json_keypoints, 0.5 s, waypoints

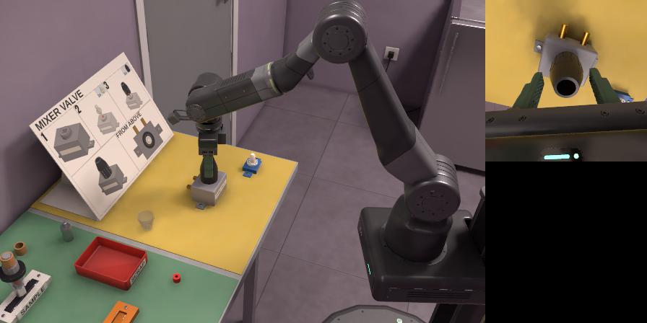R 584 -172 106, 0 0 -100, 4 -100 0, 64. Camera 495 892 965, 0 -78 -62, -100 -2 2
{"arm": {"points": [583.6, -172.5, 226.0, 582.0, -130.1, 106.2, 585.6, -214.0, 105.9]}}

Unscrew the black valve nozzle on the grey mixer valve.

{"arm": {"points": [583.8, -172.3, 191.3, 582.1, -130.1, 71.4, 585.7, -214.0, 71.2]}}
